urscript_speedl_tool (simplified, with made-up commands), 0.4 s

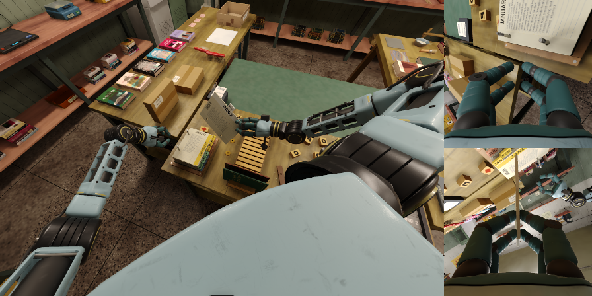R 72 498 396, -88 30 37, -47 -45 -76, 0, tips 18 -7 130, 19 7 130, -19 8 131, -19 -6 131. L -275 591 401, 33 80 51, -14 57 -81, 11, tips 19 13 131, 19 -14 131, -19 -14 131, -19 14 131. Base. Head -30 60. Camera 739, 0 87 50, 100 0 0

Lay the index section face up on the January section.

right: speedl(in_tool([0.056, 0.148, 0.103, 0.05, -0.65, 0.71]), a=5)
right: rq_move(255)
right: set_thumb([0.000, 0.000, 0.000])
right: set_index([0.000, 0.000, 0.000])
right: set_middle([0.000, 0.000, 0.000])
right: set_ring([0.000, 0.000, 0.000])
left: speedl(in_tool([0.000, 0.000, 0.000, 0.00, 0.00, 0.00]), a=5)
left: rq_move(229)
left: set_thumb([0.000, 0.000, 0.000])
left: set_index([0.000, 0.000, 0.000])
left: set_middle([0.000, 0.000, 0.000])
left: set_ring([0.000, 0.000, 0.000])
set_base([0.000, 0.000, 0.000])
set_head([0.00, 0.00])
